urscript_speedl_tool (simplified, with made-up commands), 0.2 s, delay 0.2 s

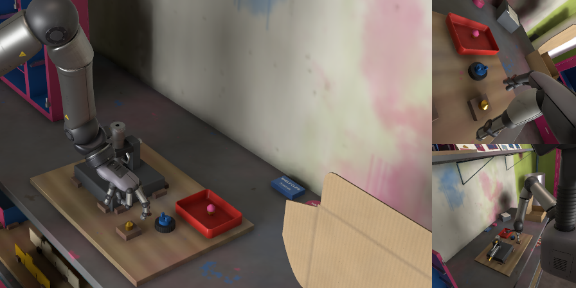R -149 918 1252, 0 100 0, 90 -1 -43, 81, tips 12 -10 103, 19 88 105, 5 83 106, -8 34 55. Base. Camera 1003, 2 51 86, 100 -4 0

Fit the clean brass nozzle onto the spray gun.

speedl(in_tool([-0.002, 0.000, 0.028, 0.00, 0.00, 0.00]), a=5)
rq_move(49)
set_thumb([0.000, 0.056, 0.004])
set_index([-0.001, -0.066, 0.005])
set_middle([-0.001, -0.065, 0.001])
set_ring([0.000, 0.000, 0.000])
set_base([0.000, 0.000, 0.00])
